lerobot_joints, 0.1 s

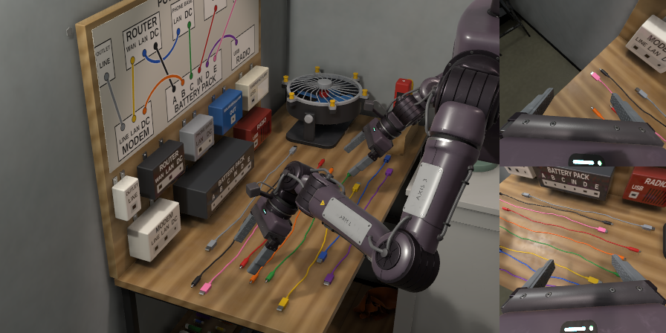R joints -19 71 -29 120 -4 -24 55, 416 -247 115, 63 26 -73, 43 -90 4, 110. L joints 5 40 -36 109 0 -82 83, 487 266 126, 44 37 -82, 65 -76 0, 110. Torso joints 861. Base. Camera -75 1396 1085, 38 -78 -50, -90 -43 -1
{"right_j1.pos": -19.0, "right_j2.pos": 71.0, "right_j3.pos": -29.2, "right_j4.pos": 119.6, "right_j5.pos": -4.2, "right_j6.pos": -24.3, "right_j7.pos": 55.2, "right_grip.pos": 100, "left_j1.pos": 5.5, "left_j2.pos": 40.1, "left_j3.pos": -36.2, "left_j4.pos": 109.1, "left_j5.pos": 0.2, "left_j6.pos": -82.4, "left_j7.pos": 82.9, "left_grip.pos": 100, "t1.pos": 860.9, "forward.pos": 0.0, "left.pos": 0.0, "turn_left.pos": 0.0}

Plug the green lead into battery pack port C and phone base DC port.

{"right_j1.pos": -23.2, "right_j2.pos": 72.9, "right_j3.pos": -26.5, "right_j4.pos": 120.2, "right_j5.pos": -4.5, "right_j6.pos": -27.0, "right_j7.pos": 61.3, "right_grip.pos": 100, "left_j1.pos": 5.5, "left_j2.pos": 40.1, "left_j3.pos": -36.3, "left_j4.pos": 108.9, "left_j5.pos": 0.2, "left_j6.pos": -82.3, "left_j7.pos": 83.0, "left_grip.pos": 100, "t1.pos": 861.6, "forward.pos": 0.0, "left.pos": 0.0, "turn_left.pos": 0.0}
